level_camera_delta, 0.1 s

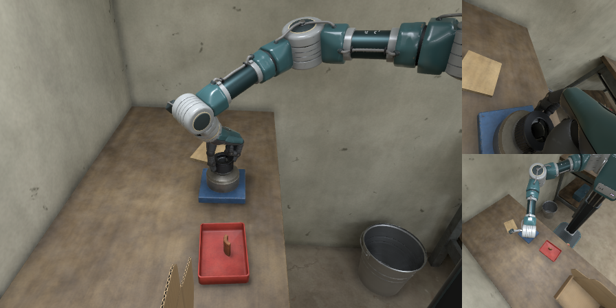R -17 534 699, 0 100 0, 69 0 72, 56, tips 15 11 125, 24 81 125, 6 81 126, -10 43 56, -22 42 51. Base. Camera 1486, 0 59 81, 100 -1 0

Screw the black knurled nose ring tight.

R500500501500452500504t500497500i500503500m500503500r500500500l500500500 B500500500
